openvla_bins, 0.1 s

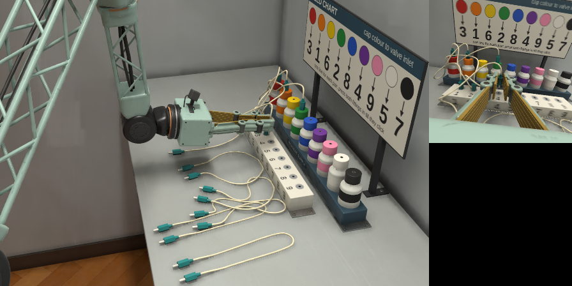R 133 -55 1334, 96 0 28, 24 52 -82, 14. Base. Camera 1630, -1 -84 -54

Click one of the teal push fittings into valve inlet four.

129 129 128 128 128 128 0 128 128 128
